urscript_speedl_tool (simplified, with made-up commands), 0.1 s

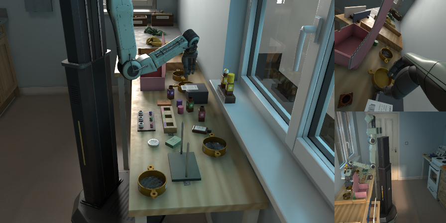R 119 643 1629, 0 100 -3, 13 3 99, 34, tips 20 30 149, 27 82 150, 5 83 150, -16 83 145. Base. Camera 770, 1 48 88, 100 -2 0

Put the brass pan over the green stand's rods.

speedl(in_tool([0.016, 0.122, 0.104, -0.05, 0.00, -0.45]), a=5)
rq_move(179)
set_thumb([0.000, 0.000, 0.000])
set_index([0.000, 0.000, 0.000])
set_middle([0.000, 0.000, 0.000])
set_ring([0.000, 0.000, 0.000])
set_base([0.000, 0.000, 0.00])
